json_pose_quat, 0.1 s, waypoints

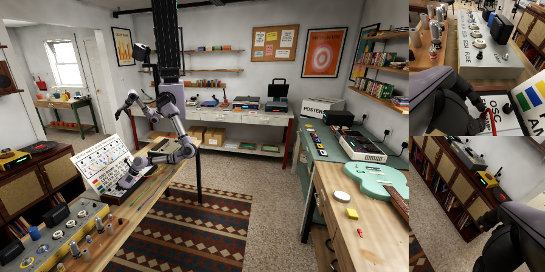R 459 -220 1172, 0 0 -100, 100 0 0, 96, tips 15 -12 123, 26 105 124, 5 106 125, -16 106 122, -40 102 103. L 375 414 902, 57 -36 -73, -30 -93 23, 1, tips 12 -35 124, 21 -58 126, 5 -45 63, -12 -42 56, -28 -40 51. Base. Camera -82 1519 1678, -9 -92 -38, -99 11 -3
{"right": {"position": [0.459, -0.220, 1.172], "rotation": [0.001, 0.707, 0.707, 0.002], "gripper": 0.096, "thumb": [0.015, -0.012, 0.123], "index": [0.026, 0.105, 0.124], "middle": [0.005, 0.106, 0.125], "ring": [-0.016, 0.106, 0.122], "little": [-0.040, 0.102, 0.103]}, "left": {"position": [0.375, 0.414, 0.902], "rotation": [0.159, 0.925, -0.105, 0.328], "gripper": 0.001, "thumb": [0.012, -0.035, 0.124], "index": [0.021, -0.058, 0.126], "middle": [0.005, -0.045, 0.063], "ring": [-0.012, -0.042, 0.056], "little": [-0.028, -0.040, 0.051]}, "base": [0.000, 0.000, 0.000]}

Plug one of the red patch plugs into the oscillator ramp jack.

{"right": {"position": [0.459, -0.221, 1.172]}, "left": {"position": [0.376, 0.413, 0.907], "rotation": [0.155, 0.927, -0.106, 0.324], "gripper": 0.002, "middle": [0.005, -0.045, 0.064], "ring": [-0.012, -0.043, 0.056], "little": [-0.027, -0.040, 0.052]}}
